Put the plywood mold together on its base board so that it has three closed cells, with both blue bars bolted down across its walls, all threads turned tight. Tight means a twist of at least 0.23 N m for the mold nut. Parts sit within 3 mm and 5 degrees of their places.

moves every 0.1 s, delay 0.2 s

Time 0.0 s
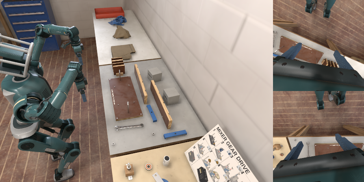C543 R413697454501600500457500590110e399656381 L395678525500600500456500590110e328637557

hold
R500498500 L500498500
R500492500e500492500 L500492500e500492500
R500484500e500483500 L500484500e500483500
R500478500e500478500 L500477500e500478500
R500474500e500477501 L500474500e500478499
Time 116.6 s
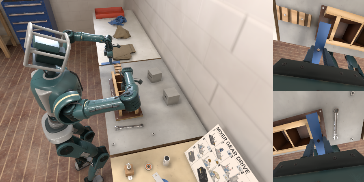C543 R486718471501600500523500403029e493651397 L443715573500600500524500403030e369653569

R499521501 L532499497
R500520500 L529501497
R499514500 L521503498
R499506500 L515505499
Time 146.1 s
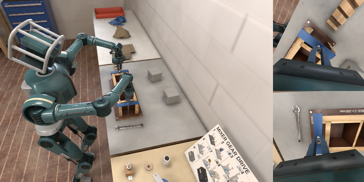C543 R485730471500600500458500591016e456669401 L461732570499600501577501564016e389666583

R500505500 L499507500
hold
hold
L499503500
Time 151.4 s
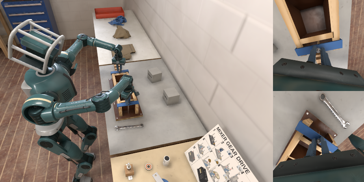C543 R485733471501600500437500422016e455662404 L460735571499600501409499541016e388667583

R498503500499553501500 L501500499500553501500
R498503500500534501500 L501500499499534500500
hold
L501500499500502500500
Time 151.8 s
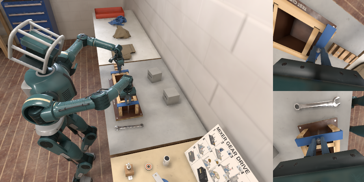C543 R485733471501600500401501489016e454659405 L460735571499600501464499593016e389667583

hold
R498503500500500500511 L501500499500500500511
hold
R498503500500500501500
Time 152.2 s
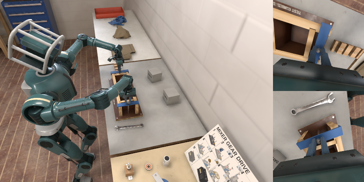C543 R485733471501600500400501494016e454659405 L460735571499600501469499595017e389667583

hold
R500500500500496500500 L499500500500495500500
R500500500500476500500 L500500500500475500500
R500499500500454500500 L500500500500454500500e502497499
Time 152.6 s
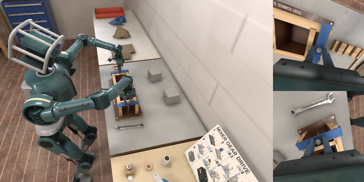C543 R485734471500600500400500493027e455660405 L461735570499600501468499595027e389667583

R501499500500444500500 L500500500500444500500
R501499500501442500500 L500499500500442500500
R500500500501441500500 L499500500500441500500
R499500500500441500500 L500500500500441500500
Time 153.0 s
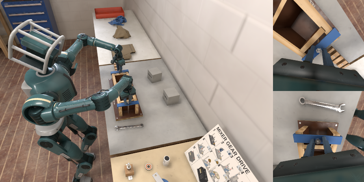C543 R485734471500600500426500433027e455662404 L461735570498600500416499555027e389667583

R500500500500441500500 L500501500501441500500e499498500
R501499500500442500500 L500500500501442500500
R501500500501442500500 L500500500500442499500
R500500500501442500500 L500500500500442499500
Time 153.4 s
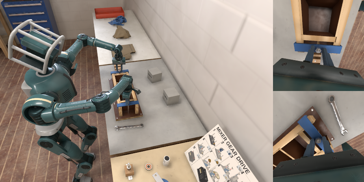C543 R485734471500600499504499400027e455665403 L460735570498600500404498470027e389667583

R500500500500441500500 L500500500500442500500
R500500500500441500500 L500500500500441500500e502496499
R500500501501441500500 L500500500501441500500
R500499500501441500500 L501499500501441500500
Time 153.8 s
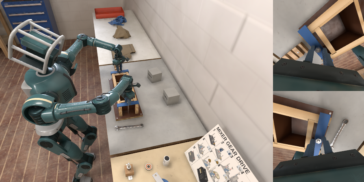C543 R485734471500600499579499439027e456667403 L460735570499600500461499408027e389667583

R500499500500442500500 L500500500500441500500
R500499500500442500500 L500500500500441500500
R500500500500442500500 L500500500500442500500
R500500500500441500500 L500500500501441500500e499499500
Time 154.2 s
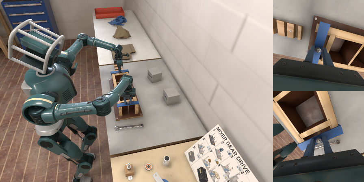C543 R485733471500600499598500521027e456668402 L461735570499600500545501411027e389667583

R500500500500442500500 L500500500501442500500
R500500500500441500500 L500500500500442500500
R500500499500441500500 L500500500500441500500e499498500
R500499500500442501500 L500500500500441500500
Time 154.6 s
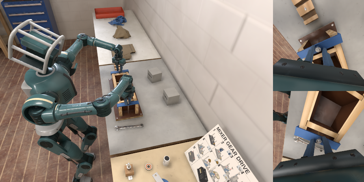C543 R485733471501600499547500588027e456670402 L461735570499600500597501477027e389667583

R500499500500442501500 L500500500501442500500
R500500500501446500473 L500500500501446500473
R500500500501465500500 L500500500500465500500
R500500500500487500500
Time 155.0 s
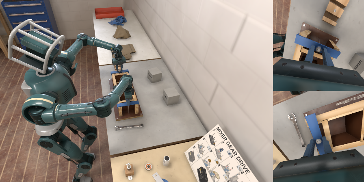C543 R485733471500600499463501593027e456671402 L461735570499600501580501560026e389667583

hold
L499500500500500500500
hold
hold
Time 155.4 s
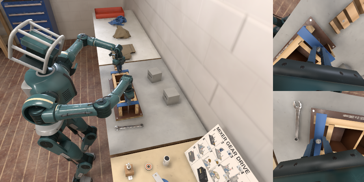C543 R485733471500600500444500583023e456671402 L461735570499600500567500575016e389667583

hold
R500500500500504500500 L499500500500504500500
R500500500500523500500 L499500500500523500500e499498500
R500500500500543500500 L499500500500543500500
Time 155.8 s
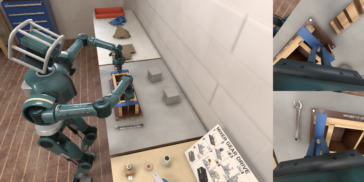C543 R485733471500600500445501584016e456671402 L461735570499600501567500574016e389667583

R500500500500552500500e500493502 L499500500500553501500
R500500500500554500500 L499500500500555501500
R500500500499555500500 L500500500499555500500
R500500500499555500500 L500500501499555500500e499499500
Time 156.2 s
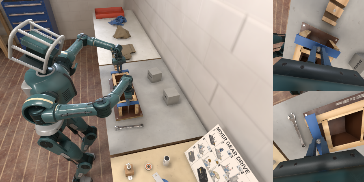C543 R485733471500600500504500600016e456669402 L461735570499600501598501522016e389667583

R500500499499554500500 L500500501500555500500
R500500499499554500500 L501501500500554500500
R500500499499554500500 L501501500500554500500
R499500499499554500500 L501501500500554500500e502497499
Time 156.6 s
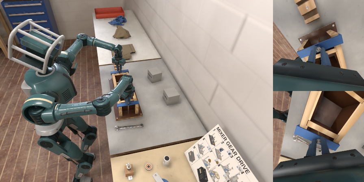C543 R485733471500600500575500566016e456668402 L460735570499600500582501443016e388667584

R499500499499555500500 L502500500500555500500
R499500499499554501500 L502500500500555500500
R499500499499554501500 L502500499500555500500
R498500499499554500500 L502500499499554500500
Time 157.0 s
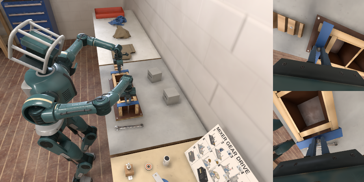C543 R485733471501600500599499490016e456667403 L460735571498600500516500401016e389667583

R498500499499555500500 L502500498499555500500
R498500499499554501500 L502500498499554499500e502498499
R498500499499554501500 L502500497499554499500
R498500499499554501500 L502500497499555500500
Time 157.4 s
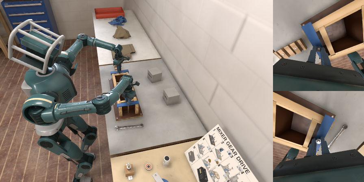C543 R486733471501600500561499421016e456666403 L460735571498600501439499421016e389667583

R497500499499554501500 L501500497498555500500
R497501499500555501500e499491502 L501500497498555500500
R497501500500554501500 L501500497499555500500
R497501500499555501500 L500500496499555500500
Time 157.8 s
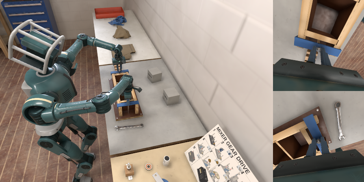C543 R486733471501600500485500401016e455663403 L460735571499600501401499489016e389667583

R497501500499555501500 L500500496499555501500
R497501500499554501500 L500500497499555501500e500499500
R498501500499554501500 L499500497499555501500
R498501500500550501500 L499500497499551501500
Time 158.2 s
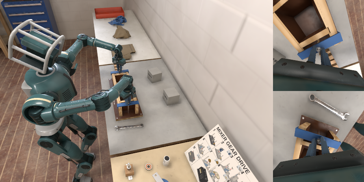C543 R486733471501600500418501443016e455660404 L461735571499600501424498565016e389667583

R498501500500532500500 L499500497499532501500
L499500498499512501500
L498500498
hold
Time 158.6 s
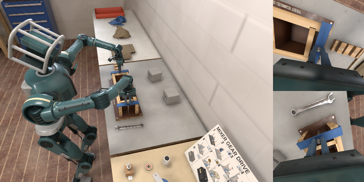C543 R485733471501600500400501498016e454659405 L461735571499600501473499596016e389668583

R498501501500499501511 L498500498499499501511
hold
hold
L500500500500500500500
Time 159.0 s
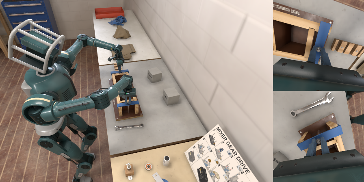C543 R485733471500600500400500498021e454659405 L461735571499600500473499596020e389668583

R501500500500496500500 L501500500500496500500
R500499500500476500500 L501500500500476500500e501496499
R500499500500454500500 L500500500500454500500
R500500499500444500500 L500500500501443500500
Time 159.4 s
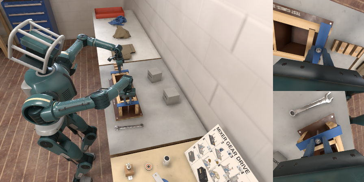C543 R485734471500600500400500492027e454660405 L460735570498600500467499594027e389667583

R501500500501442500500 L500500500500442500500
R500500500501441500500 L500500500500441500500
R500500500501441500500 L500500500500441500500e499498500
R500500500500441500500 L500500500501441500500
